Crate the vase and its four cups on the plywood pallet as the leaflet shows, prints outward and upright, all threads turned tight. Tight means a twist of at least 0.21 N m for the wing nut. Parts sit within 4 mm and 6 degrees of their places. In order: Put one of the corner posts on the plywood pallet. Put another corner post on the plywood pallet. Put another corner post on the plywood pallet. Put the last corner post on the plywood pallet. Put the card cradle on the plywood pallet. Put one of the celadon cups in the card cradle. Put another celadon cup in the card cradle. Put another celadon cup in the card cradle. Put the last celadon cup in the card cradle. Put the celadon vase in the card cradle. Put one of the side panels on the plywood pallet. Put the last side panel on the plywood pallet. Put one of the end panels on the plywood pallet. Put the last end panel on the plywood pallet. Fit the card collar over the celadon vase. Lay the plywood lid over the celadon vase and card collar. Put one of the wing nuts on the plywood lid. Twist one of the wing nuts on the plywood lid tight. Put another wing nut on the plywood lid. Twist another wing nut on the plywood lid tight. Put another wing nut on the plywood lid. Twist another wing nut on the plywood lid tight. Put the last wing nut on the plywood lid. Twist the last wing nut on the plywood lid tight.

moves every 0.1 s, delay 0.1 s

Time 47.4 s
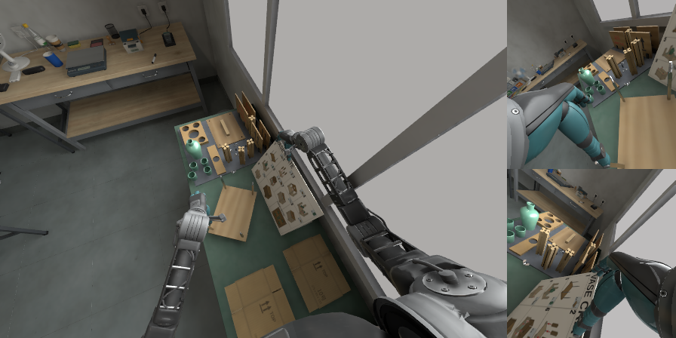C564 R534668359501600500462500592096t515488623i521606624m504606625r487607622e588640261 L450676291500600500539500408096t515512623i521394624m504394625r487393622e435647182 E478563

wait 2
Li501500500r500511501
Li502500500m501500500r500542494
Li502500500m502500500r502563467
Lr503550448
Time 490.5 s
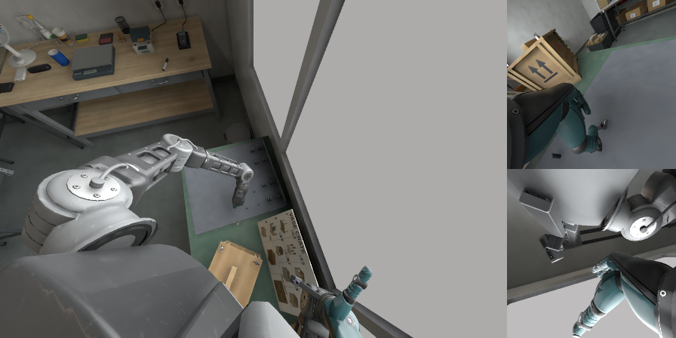C569 R543577225532429562469430436096t515488623i521606624m504606625r487607622e505634128 L476744298501600500528500596014t517473606i517433608m507457574r490460566e431627314 E545569

L497507501500522500500
L496509502500525500500
L497512502501520500500
L498513501501512501500
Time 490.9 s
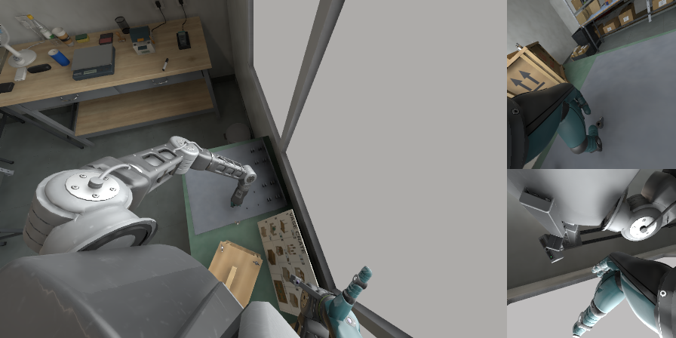C569 R543577225532429562469430436096t515488623i521606624m504606625r487607622e505634128 L474747298501600499555500583014t517473606i517433608m507457574r490460566e438629311 E545569

L499513500500505501500
L500512499500502500500t499495500i500505500
L501509498t499495500
Li500505500
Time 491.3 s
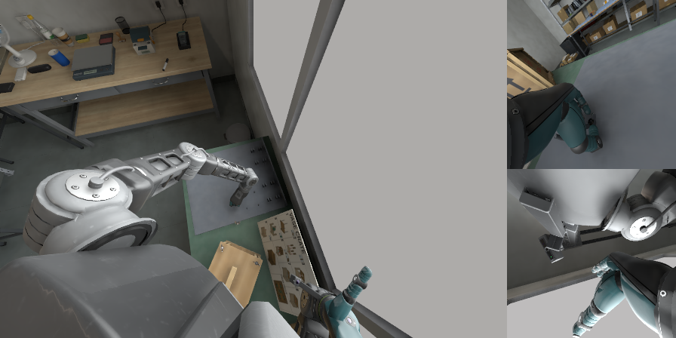C569 R543577225532429562469430436096t515488623i521606624m504606625r487607622e505634128 L473752299500600500561500579011t519472607i517435608m507457574r490460566e443632307 E545569

Lt499497500i501505500
Li501505500
Lt499498500i501505500
Lt498497500i500505500
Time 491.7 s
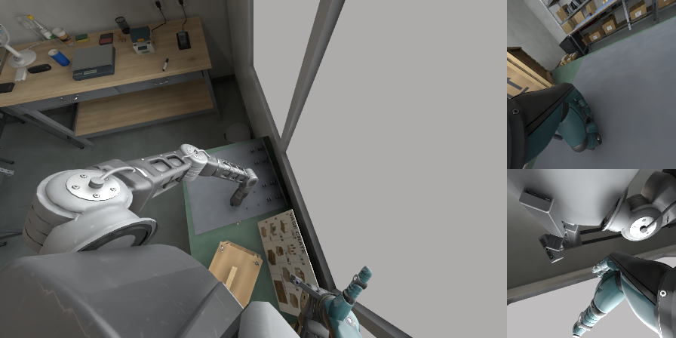C569 R543577225532429562469430436096t515488623i521606624m504606625r487607622e505634128 L474753299500600500561500579005t519469607i518441608m507457574r490460566e443632307 E545569

Lt498496500i500505500
Lt499499499i500501499
Lt499497497i501503497m500500497r500500497
hold
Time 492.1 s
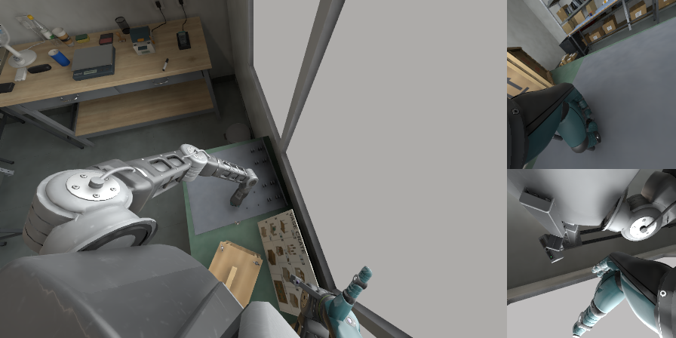C569 R543577225532429562469430436096t515488623i521606624m504606625r487607622e505634128 L473753299500600500561500579003t519468607i518443608m507457574r490460566e443632307 E545569

Lt499496498i501504498m500500497r500500497
Lm500500497r500500497
Lm500500497
Li500505498m500500497r500500497
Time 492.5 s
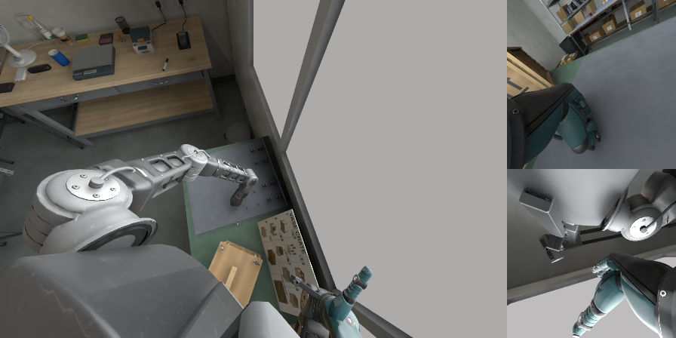C569 R543577225532429562469430436096t515488623i521606624m504606625r487607622e505634128 L473753299500600500561500579002t519467606i519443608m507457570r490460562e443632307 E545569

Lt499498499i500504499
Lt499499500i500501500m500500501r500500501
Lt500501500i500499500
Lt500504501i500496500
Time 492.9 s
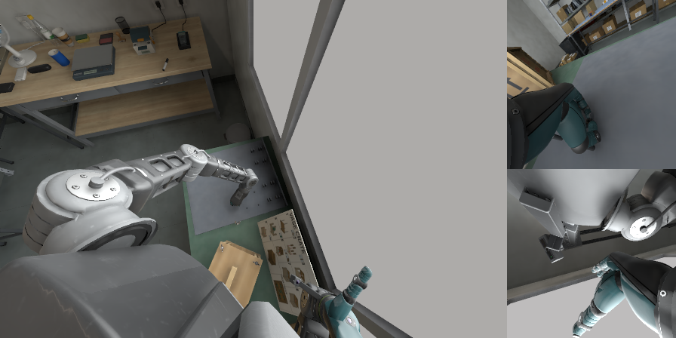C569 R543577225532429562469430436096t515488623i521606624m504606625r487607622e505634128 L473753299500600500562500579002t519467607i518443608m507457567r490460560e443632307 E545569

Lt500506501i500495500
Lt498506500i499493500m500500503r500500502
Lt496505499m500500504r500500504
Lt496504499m499500504
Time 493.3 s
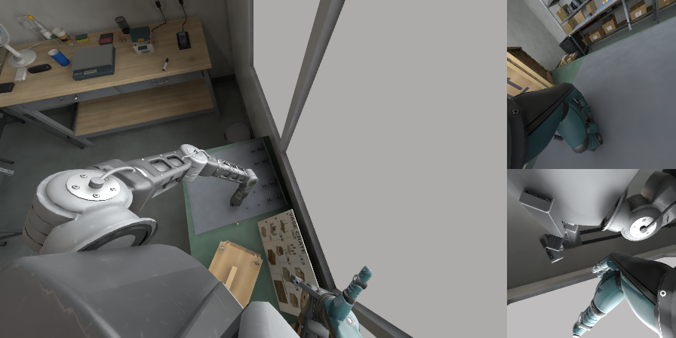C569 R543577225532429562469430436096t515488623i521606624m504606625r487607622e505634128 L473753299500600500561500579010t520472607i518438608m507457570r490460562e443632307 E545569

L501500499500499500500t496503500i500499500
L503500499500495500500t497499500m500500502r500500502
L504500498500490500500t498498500i500502499m500500501r500500501
L504499498500489500500t499496499i500504498m500500497r500500497
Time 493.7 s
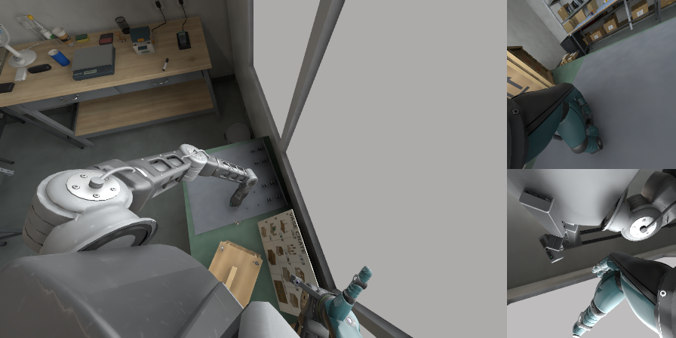C569 R543577225532429562469430436096t515488623i521606624m504606625r487607622e505634128 L474753299500600500558500582013t518474606i518435608m506457574r490460566e442632307 E545569

L503499499500491500500r500500497
L502500499500495500500i500498501m500500501r500500501
Lt499499500m500500502
Lt499500501m500500502
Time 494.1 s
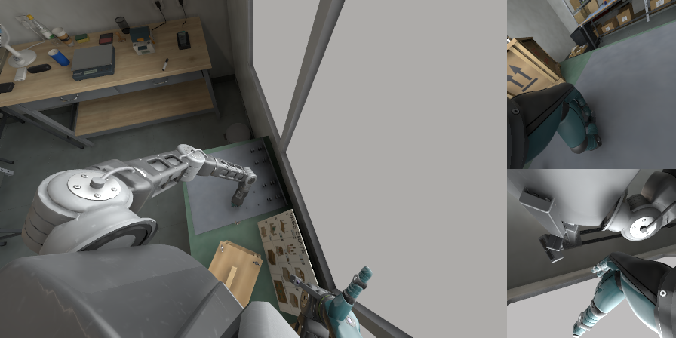C569 R543577225532429562469430436096t515488623i521606624m504606625r487607622e505634128 L474753298500600500548500588009t518471606i518437607m506457573r490460565e441632307 E545569

Lt499496501i500505500m500500501
Lt500495500i500505500
Lt500495500i501505500
Li501505500
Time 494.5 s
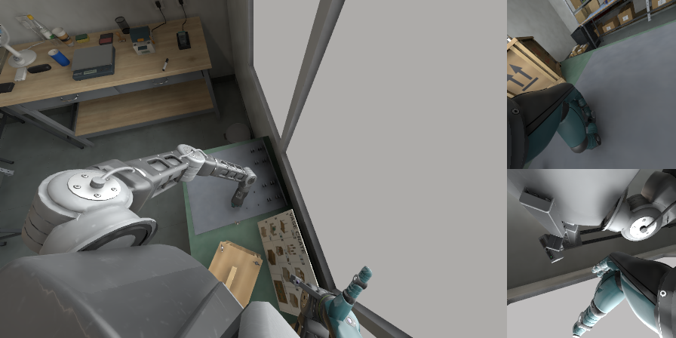C569 R543577225532429562469430436096t515488623i521606624m504606625r487607622e505634128 L474752298501600500548500588005t518468607i518439608m506457574r490460566e440632307 E545569

Li500505500
Lt499502499i500501499
Lt499500498i500502498m500500499r500500499
Lt500498498i501503498m500500497r500500497
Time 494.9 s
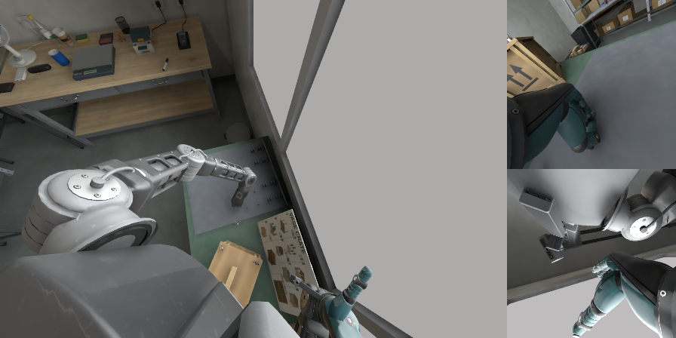C569 R543577225532429562469430436096t515488623i521606624m504606625r487607622e505634128 L474753298500600500548500588003t518468606i518442608m506457574r490460566e440632307 E545569

Lt500496499
Li501503499m500500497r500500497
Li500504499m500500497r500500497
Lm500500497
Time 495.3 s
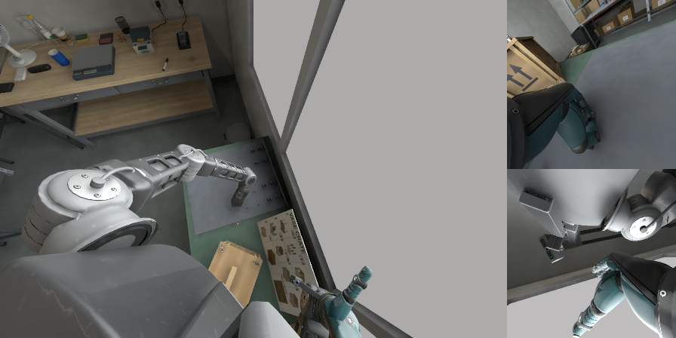C569 R543577225532429562469430436096t515488623i521606624m504606625r487607622e505634128 L474753298501600500548500588002t518466606i519443608m506457570r490460562e440632307 E545569

Lt499496498m500500497r500500497
L501499500
L500497500t500497499i501504498m500500497r500499498
L500494500
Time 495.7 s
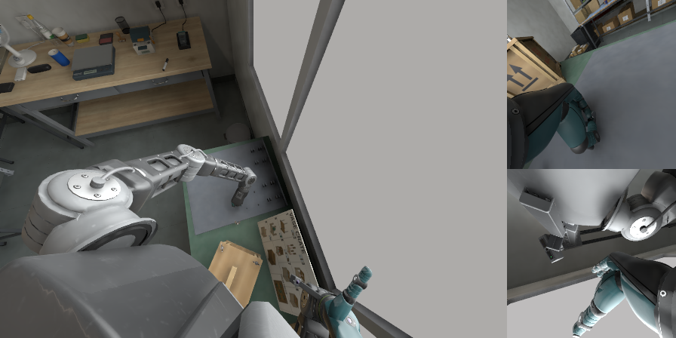C569 R543577225532429562469430436096t515488623i521606624m504606625r487607622e505634128 L475752298500600500548500588001t518466606i518443608m506457567r490459559e440632307 E545569

L500489500e494492511
L500484500t499498499i500503498m500499500r500499499e491489515
L500477501m500499501r500500501
L499471500m500499502
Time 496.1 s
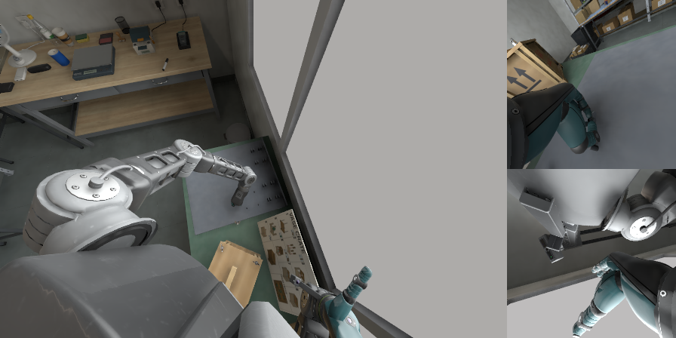C569 R543577225532429562469430436096t515488623i521606624m504606625r487607622e505634128 L475747298501600500548500588002t518466606i518443608m506456565r490458558e436628313 E545569

L500459500m500500502
L500450500m500500502r500500501
L499444501
L499443500t501498499
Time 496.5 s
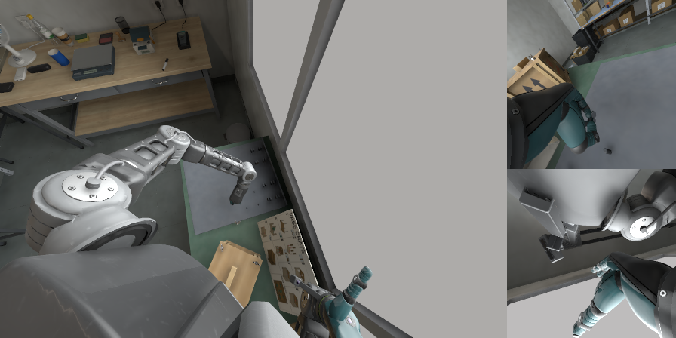C569 R543577225532429562469430436096t515488623i521606624m504606625r487607622e505634128 L475729298501600501548499587002t517466606i518443608m506456567r490458560e425618322 E545569

L500443501i501504498e479470518
L500444501t501497499m500500499r500500499e482471516
L500448501i501505498m500500498
L499455499r500499498
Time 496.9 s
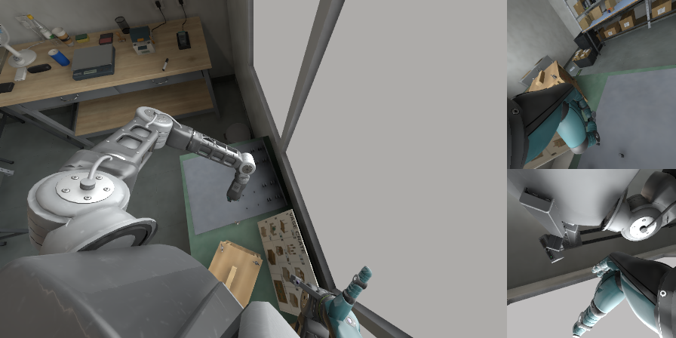C569 R543577225532429562469430436096t515488623i521606624m504606625r487607622e505634128 L474709298501600501548499588002t518466606i519443608m506456567r490458560e419608327 E545569

L500468500m500500498
L500480500
L501491500
Lt500498499i500503498
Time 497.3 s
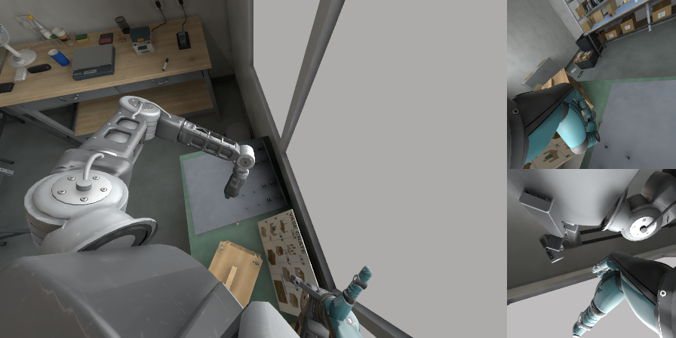C569 R543577225532429562469430436096t515488623i521606624m504606625r487607622e505634128 L474694298501600500548499588002t518466606i519443608m507456565r490457558e413602330 E545569

L500500500m500500502r500501501
Lr500501502
Lm500500502 B500499500
B498496504
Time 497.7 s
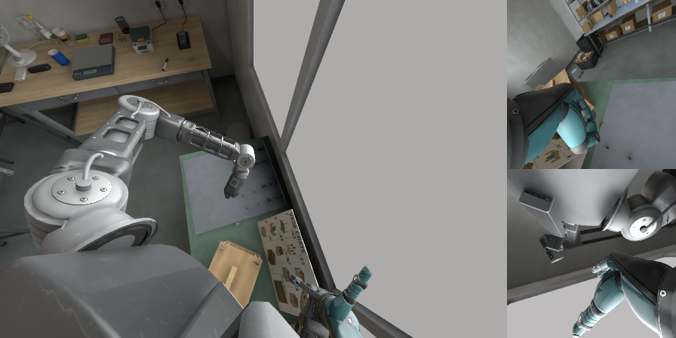C569 R543577225532429562469430436096t515488623i521606624m504606625r487607622e506634128 L474694298501600500548500588002t518466606i518443608m507456566r490458559e414602330 E545569

B494490512
B489482523
B484474532
B479467540
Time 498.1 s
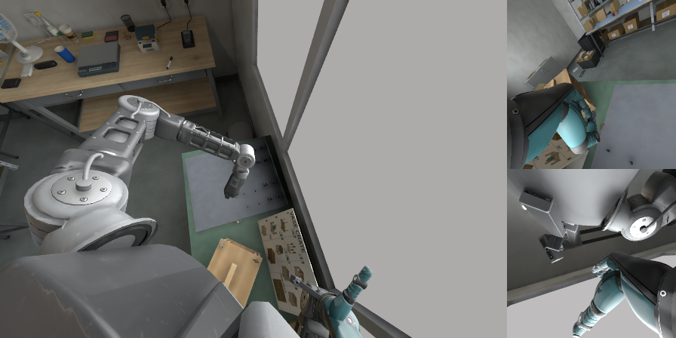C569 R546583223530428563471430435096t515488623i521606624m504606625r487607622e513640124 L476700294501600500546500589002t518466606i518443608m507456567r490458560e413608322 E545569

B474461548
B469456555
B464452561
B458449565
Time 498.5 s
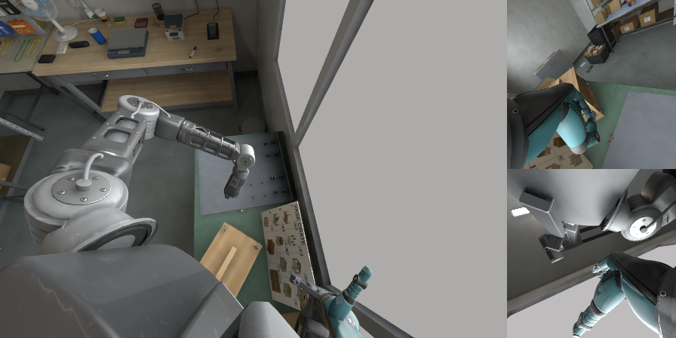C569 R543577222529428563472430434096t515488623i521606624m504606625r487607622e512634121 L471694292501600500544500590002t518466606i518443608m507456567r490458560e407602316 E545569

B453449569
B449449571
B446451573
B443454572
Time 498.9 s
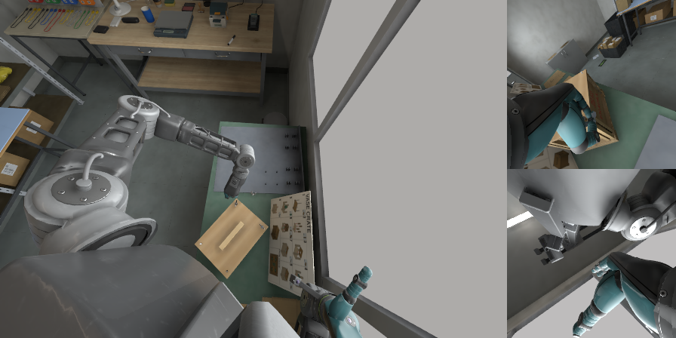C568 R541581220529428564472430434096t515488623i521606624m504606625r487607622e510638119 L469698290501600500543500590002t518466606i518443608m507456567r490458560e403606312 E545569

B443458571
B444463567
B446469563
B449474558
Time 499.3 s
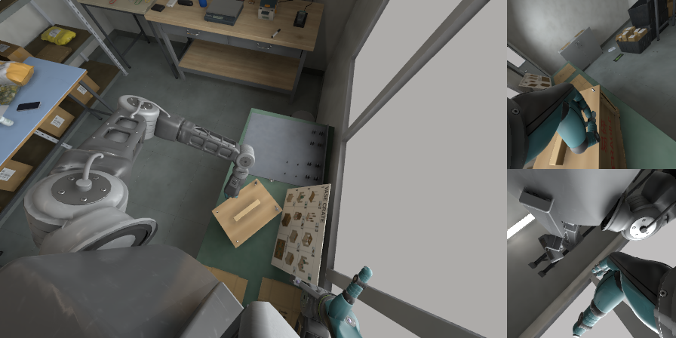C569 R543577222529428564472430434096t515488623i521606624m504606625r487607622e511634122 L472694292501600500544500590002t518466606i518443608m507456567r490458560e406602317 E545569

B454479552
B461484545
B468488536
B476491527
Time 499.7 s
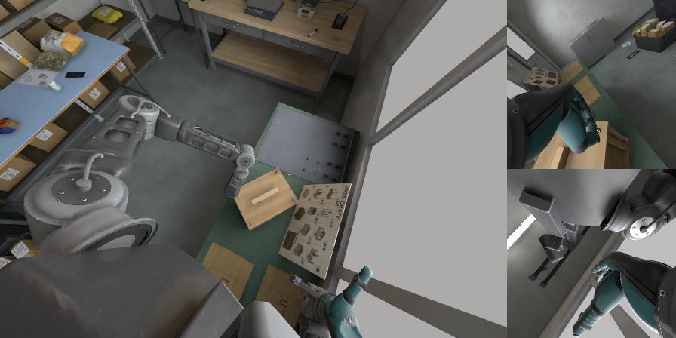C569 R546576222531429563470430435096t515488623i521606624m504606625r487607622e510633125 L476693294501600500547500588002t518466606i518443608m507456567r490458560e415601325 E545569

B484495518
B492498509
hold
hold
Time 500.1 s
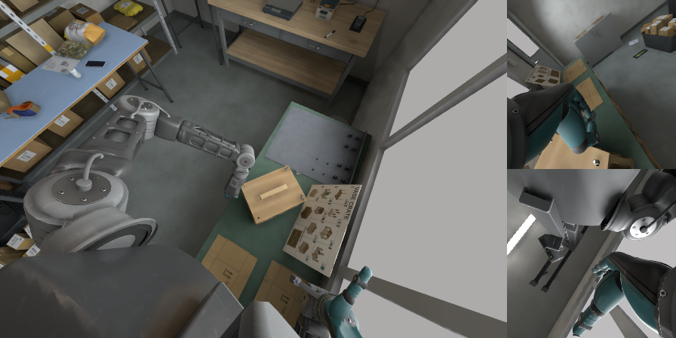C568 R545576225532429562469430435096t515488623i521606624m504606625r487607622e509633128 L476693298501600500548500588002t518466606i518443608m507456567r490458560e416601330 E545569

hold
hold
hold
L501500501500493500500
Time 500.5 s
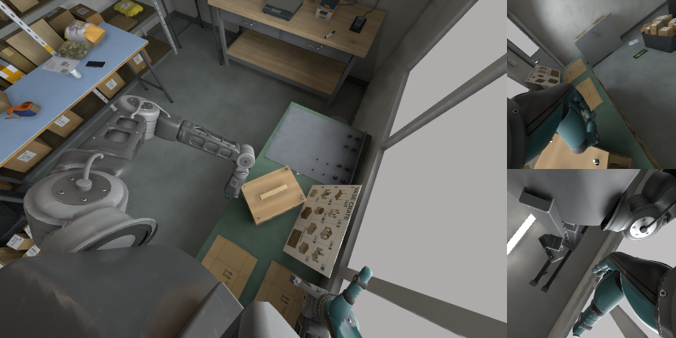C568 R546576225532429562469430436096t515488623i521606624m504606625r487607622e509633128 L477693298501600500548500588002t518466606i518443608m507456567r490458560e416601330 E545569

L502500502500486500500
L502500503500477500500
L503501504500470500500
L503501505500466500500
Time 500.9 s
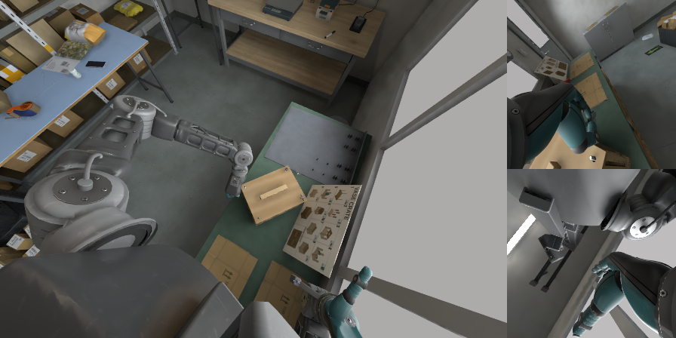C568 R546576225532429562469430436096t515488623i521606624m504606625r487607622e509633128 L478693299500600500526499597002t518466606i518443608m507456567r490458560e411600329 E545569

L504500505500466499500
L504500504500466499500m500500501
L504500504500466500500i501504498
L504501504500466500500t500497499m500500499
